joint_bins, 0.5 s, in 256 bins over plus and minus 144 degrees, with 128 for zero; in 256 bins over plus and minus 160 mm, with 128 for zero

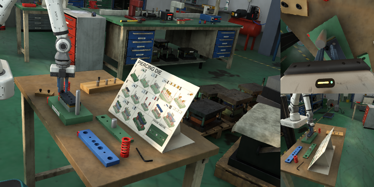R joints 15 27 140 0 13 94, 386 -88 93, 0 0 -100, 95 -32 0, 21. Torso joints 608. Base. Camera 40 -1427 652, 47 80 -37, 88 -46 11

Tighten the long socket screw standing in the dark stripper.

128 128 128 128 128 71 49 128 128 128 128
